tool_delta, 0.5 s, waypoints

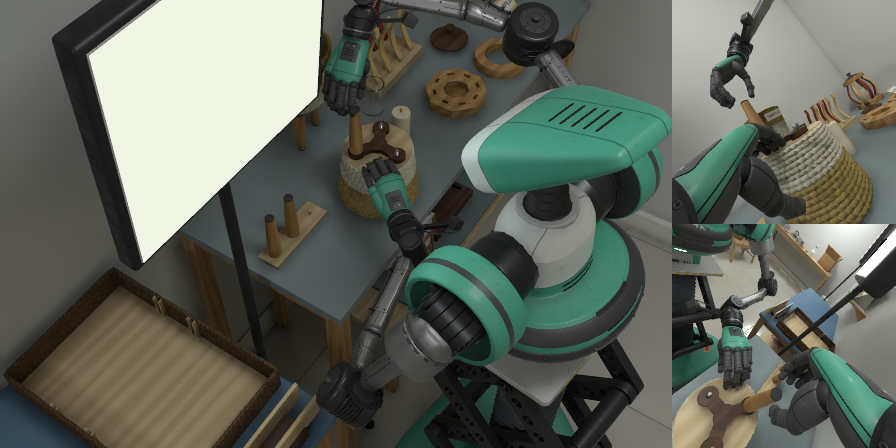R -12 1210 1277, 1 100 0, -39 0 -92, 39, tips 15 21 124, 21 74 125, 4 75 125, -13 76 122, -28 78 109. L 54 1391 1206, -17 65 74, 23 76 -61, 78, tips 15 0 124, 21 -93 125, 4 -93 125, -13 -94 121, -28 -95 107. Base. Camera 1506, -3 78 62, 100 4 0

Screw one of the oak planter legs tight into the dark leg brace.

R499499546500501464501t500499501i500499500m500498500r500500500l500499500 L499505503498500499485t500500501i500501501m501513499r500500500 B500500500
